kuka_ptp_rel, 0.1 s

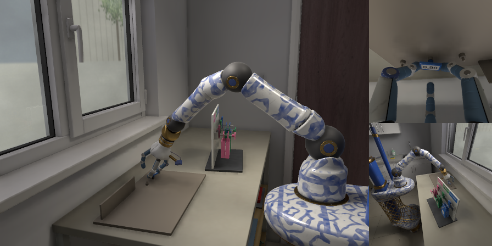R joints -7 47 -24 87 46 23 -96, 706 -96 894, 50 -6 -87, 54 80 26, 49, tips 0 -31 147, 24 16 147, -32 18 146. Torso joints 528. Base. Camera 174 983 1351, 32 -92 -21, -95 -33 -2

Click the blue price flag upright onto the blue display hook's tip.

PTP_REL {A1 -0.30, A2 -0.28, A3 -0.36, A4 -0.03, A5 -0.28, A6 0.37, A7 0.40}
GRIP(33.9)
